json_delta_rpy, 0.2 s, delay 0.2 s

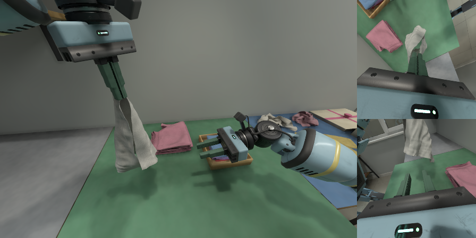R 479 -111 197, -2 97 -23, 100 2 -1, 30. L 484 98 401, 0 -8 -100, -73 68 -6, 2. Base. Head -6 34. Camera 223 -9 502, 82 -8 -56, -10 -100 0

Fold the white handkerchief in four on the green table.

{"left": {"position": {"x": 2.0, "y": -0.6, "z": 0.0}, "rotation": {"roll": -0.2, "pitch": 0.3, "yaw": 1.8}, "grip": 0.00}}
